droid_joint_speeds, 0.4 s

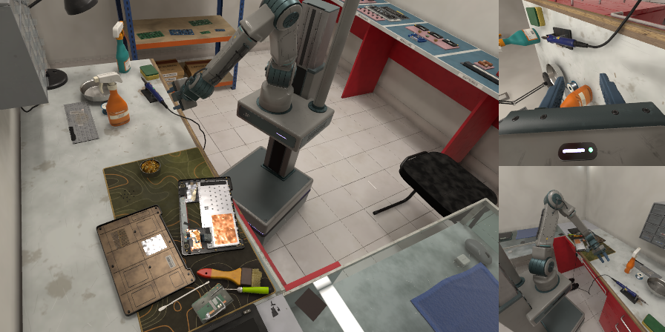R joints -28 31 -44 125 -52 36 42, 444 -232 892, -5 -76 -65, 13 64 -76, 56. Torso joints 435. Base. Camera 1114 617 1615, -59 -39 -71, -64 76 12

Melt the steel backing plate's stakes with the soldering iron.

[0.21, 0.37, -0.42, 0.22, -1.34, -0.61, -0.20, 0.56, 0.000, 0.000, 0.000, 0.000]
